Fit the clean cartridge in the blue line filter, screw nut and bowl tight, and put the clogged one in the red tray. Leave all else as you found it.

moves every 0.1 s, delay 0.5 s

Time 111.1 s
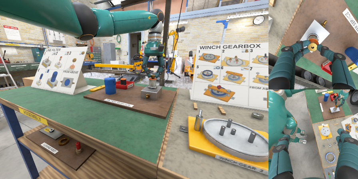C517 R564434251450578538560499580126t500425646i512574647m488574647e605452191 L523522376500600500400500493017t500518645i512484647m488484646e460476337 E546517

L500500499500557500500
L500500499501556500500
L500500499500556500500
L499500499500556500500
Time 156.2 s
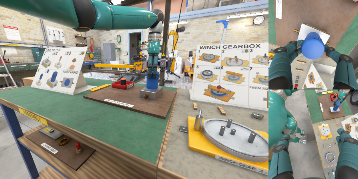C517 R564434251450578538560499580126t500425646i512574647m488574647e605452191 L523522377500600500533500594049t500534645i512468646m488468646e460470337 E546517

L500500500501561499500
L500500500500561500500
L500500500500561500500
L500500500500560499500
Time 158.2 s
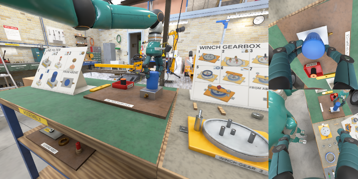C517 R564434251450578538560499580126t500425646i512574647m488574647e605452191 L523522377500600500424500435054t500537645i512466646m488466646e459469337 E546517

L499500500500444500500
L500500500500448500500t500496500i500504500m500504500
L500500500499467500500t500488500i500511500m500511500
Lt500491500i500506500m500506500
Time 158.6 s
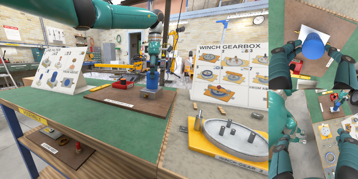C517 R564434251450578538560499580126t500425646i512574647m488574647e605452191 L523522376500600500486500401062t500541645i512461646m488461646e459469337 E546517

L500500500500498500500t500498500i500502500m500502500
Lt500491499i500507499m500506500
Lt500478494i500518496m500517497
Lt500466488i500527493m500527493
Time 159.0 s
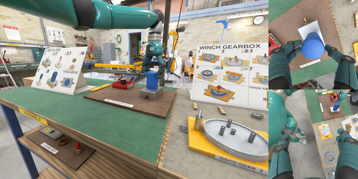C517 R564434251450578538560499580126t500425646i512574647m488574647e605452191 L523522376500600500561500421062t500540645i512462646m488461646e459469337 E546517

L500500501500503500500t500466487i500527492m500527492
L500500501500519500500t500465487i500528492m500528492
L500501500500537500500t500466487m500527492
L500504501501546500500i500527492m500526492
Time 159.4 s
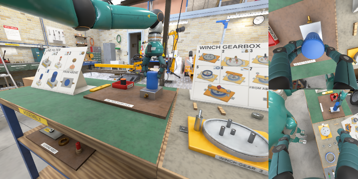C517 R564434251450578538560499580126t500425646i512574647m488574647e605452191 L523522376500600500569500428050t500534645i512467647m488467647e459469337 E546517

L500506501500548500500t500467488m500526493
L500509501500547500500
L500512501500546500500
L500512501500539500500
L500512501500531501500
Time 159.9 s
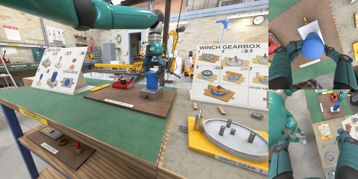C517 R564434251450578538560499580126t500425646i512574647m488574647e605452191 L523522376500600500547500412049t500533645i512468646m488467646e459469337 E546517

L501511501500526501500
L501511501500526501500
L501511501500526500500
L501511501500524500500
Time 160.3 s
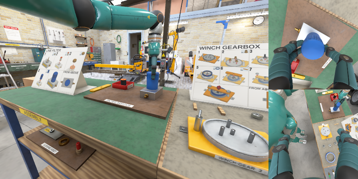C517 R565434253450578538560499580126t500425646i512574647m488574647e605452192 L523523378501600500480500402048t500533645i512468646m488467646e459470339 E546517

L501511501499516500500
hold
hold
hold
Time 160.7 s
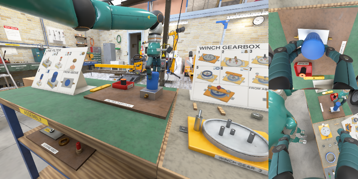C517 R565434253450578538560499580126t500425646i512574647m488574647e605452192 L523523378500600500442500419048t500533645i512468646m488468646e460470339 E546517

L501505500500499501500
L501500500500497501500t500474492i500520495m500520495
L501499500t500491498i500507499m500507499
Lt500501500i500499500m500499500
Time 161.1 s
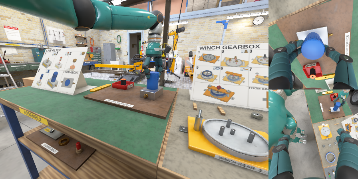C517 R565434253450578538560499580126t500425646i512574647m488574647e605452192 L523523378501600500426500433049t500533645i512468646m488468646e460470339 E546517

Lt500502500i500498500m500498500
L500499500t500499500i500499500m500499500
L500497500t500501500i500499500m500499500
L500492500t500504500i500495500m500495500
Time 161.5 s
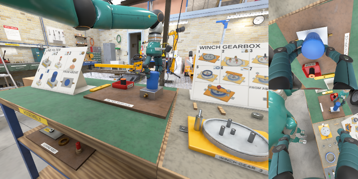C517 R565434252450578538560499580126t500425646i512574647m488574647e605452191 L523522377499600500427499431049t500533645i512468646m488467646e460469337 E546517

L499486500500499500500t500507500i500493500m500492500
L497481501501497499500t500505500i500495500m500496500
L492478503503490499500t500504500i500495500m500496500
L486477506505483498500t500503500i500496500m500496500
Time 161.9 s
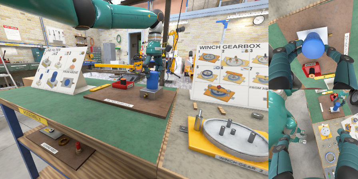C517 R564434251450578538560499580126t500425646i512574647m488574647e605452191 L523522377500600500427500431054t500536645i512466646m488465646e459469337 E546517

L477481510508475496500t500503500i500496500
L471485513510468494500t500503500i500496500m500496500
L467487514510464492500t500503500m500497500
L466488515510462489500t500504500i500497500m500497500
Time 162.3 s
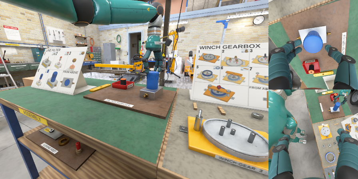C517 R564434251450578538560499580126t500425646i512574647m488574647e605452191 L522515377501600501430502429065t500542645i512460647m488460646e459466337 E546517

L465489515510461487500i500497500m500497500
L465489515510462485500t500503500i500497500m500497500
L465488515509463484500i500497500m500497500
L466488515508464482500t500503500i500497500m500497500
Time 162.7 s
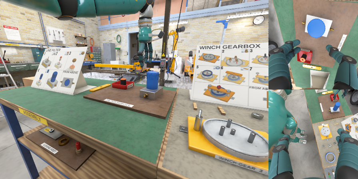C517 R564434251450578538560499580126t500425646i512574647m488574647e605452191 L513507381504599513458513410071t500545645i512456647m488456647e447462338 E546517

L471490513507469482500
L475492511506474485500i500498500m500498500
L483494508504482489500
L489496505503489493500
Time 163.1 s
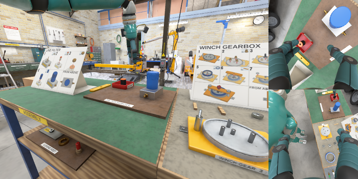C517 R564434251450578538560499580126t500425646i512574647m488574647e605452191 L497501389510593534523531408079t500549645i512453647m488453647e428459335 E546517

L495499502501495496500
hold
hold
hold
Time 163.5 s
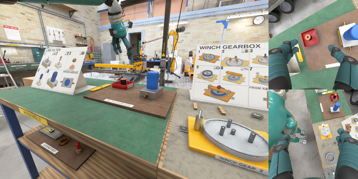C517 R564434251450578538560499580126t500425646i512574647m488574647e605452191 L485497395514586548566528430084t500551645i512450647m488450647e413455329 E546517

hold
hold
hold
hold
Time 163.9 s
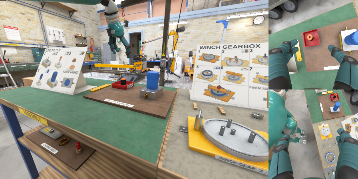C517 R564434251450578538560499580126t500425646i512574647m488574647e605452191 L483496395515585551572526435084t500551645i512450647m488450647e410454328 E546517

hold
hold
hold
hold
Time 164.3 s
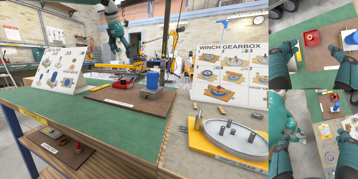C517 R564434251450578538560499580126t500425646i512574647m488574647e605452191 L483496395515585550572526435084t500551645i512450647m488450647e410454328 E546517

hold
hold
